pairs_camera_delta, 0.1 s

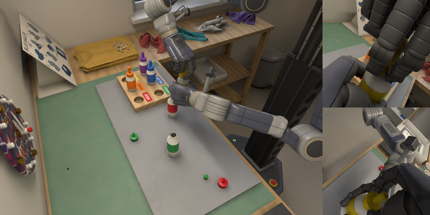R 80 -125 784, 3 69 72, 64 54 -55, 23, tips 11 27 124, 25 65 125, 5 64 125, -10 43 56, -22 42 50. L 84 -86 857, 14 -29 95, 99 11 -11, 16, tips 15 -29 123, 23 -58 124, 6 -62 124, -10 -43 56, -22 -42 51. Base. Camera 731, -1 -70 -71

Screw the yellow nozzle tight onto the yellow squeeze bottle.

R: position x=+0 y=-1 z=+2 rotation rx=+0.3 ry=+17.2 rz=+17.4 grip=-15 thumb thumb_x=+9 thumb_y=+32 thumb_z=-12 index index_x=-4 index_y=-18 index_z=-6 middle middle_x=+0 middle_y=-14 middle_z=-6 ring ring_x=+0 ring_y=+0 ring_z=+0 little little_x=+0 little_y=+0 little_z=+0 | L: position x=-4 y=-1 z=-1 rotation rx=-0.2 ry=-10.5 rz=-10.0 grip=-15 thumb thumb_x=+2 thumb_y=-13 thumb_z=-3 index index_x=-1 index_y=+5 index_z=-1 middle middle_x=+0 middle_y=+8 middle_z=-4 ring ring_x=+0 ring_y=+1 ring_z=+0 little little_x=+1 little_y=+1 little_z=+1 | base forward=+0 left=+0 turn_left=+0.0
